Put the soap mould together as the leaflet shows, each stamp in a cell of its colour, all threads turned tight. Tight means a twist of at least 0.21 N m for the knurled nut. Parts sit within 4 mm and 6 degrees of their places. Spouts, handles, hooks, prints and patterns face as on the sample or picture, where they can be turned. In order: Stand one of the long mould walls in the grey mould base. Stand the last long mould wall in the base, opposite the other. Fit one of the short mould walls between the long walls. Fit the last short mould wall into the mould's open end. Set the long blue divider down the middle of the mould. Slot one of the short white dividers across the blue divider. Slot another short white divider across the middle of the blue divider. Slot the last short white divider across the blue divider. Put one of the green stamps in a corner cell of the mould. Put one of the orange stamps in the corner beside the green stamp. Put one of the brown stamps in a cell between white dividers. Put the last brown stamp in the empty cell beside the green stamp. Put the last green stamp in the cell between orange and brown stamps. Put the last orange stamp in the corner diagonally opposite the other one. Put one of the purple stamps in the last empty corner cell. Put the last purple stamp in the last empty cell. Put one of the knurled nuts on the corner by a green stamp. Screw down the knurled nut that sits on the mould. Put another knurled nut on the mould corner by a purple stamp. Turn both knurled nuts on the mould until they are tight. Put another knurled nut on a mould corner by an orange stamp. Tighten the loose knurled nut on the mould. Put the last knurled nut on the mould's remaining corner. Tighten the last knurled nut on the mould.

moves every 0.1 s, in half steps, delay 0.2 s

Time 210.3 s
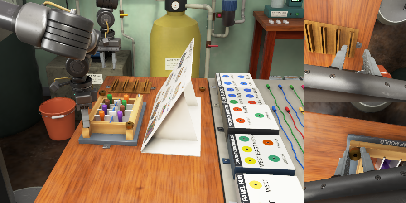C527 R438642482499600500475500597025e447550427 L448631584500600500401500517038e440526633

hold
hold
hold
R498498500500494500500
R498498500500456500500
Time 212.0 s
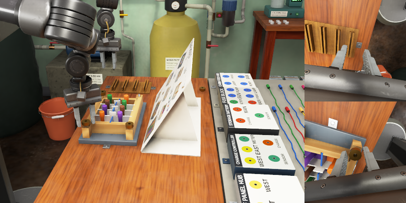C527 R438642482500600499413500450037e449544429 L448631584500600500401500517038e440526633

R500500500500384500500
R500500500500384500500e504484507
R500500500500384500500
R500498500500382500500
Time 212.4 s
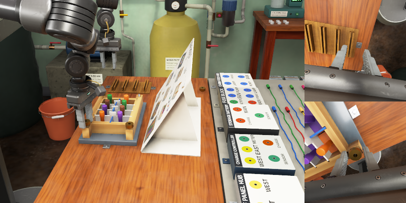C527 R438642482501600500473500404037e450542430 L448631584500600500401500517038e440526633

R500500500500384500500
R500500500500384500500e504484507
R500500500500384500500
R498498500500384500500
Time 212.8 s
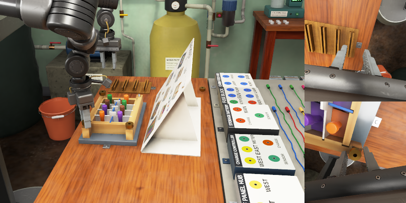C527 R438642482501600500550500413037e451539432 L448631584500600500401500517038e440526633

R498498500500384500500
R500500500500384500500
R500500500500384500500e499504496
R500500500500384498500
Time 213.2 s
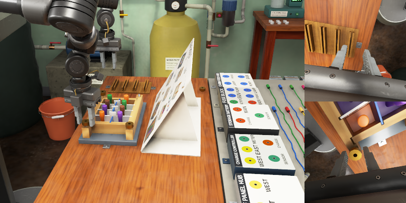C527 R438642482500600501596500474037e451536433 L448631584500600500401500517038e440526633

R500500498500384500500
R500500500500384500500
R500500500500390500500
R500500500500428500500
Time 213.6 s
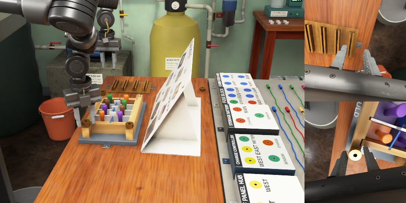C527 R438642482500600501587500549037e451536433 L448631584500600500401500517038e440526633

R500500500500468500500
hold
R498500500500500500463
hold
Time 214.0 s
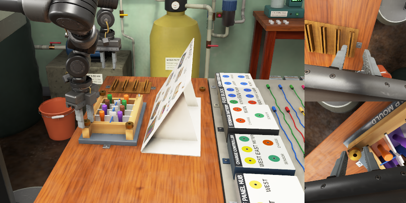C527 R438642482500600501551500586037e452535434 L448631584500600500401500517038e440526633

hold
hold
hold
hold
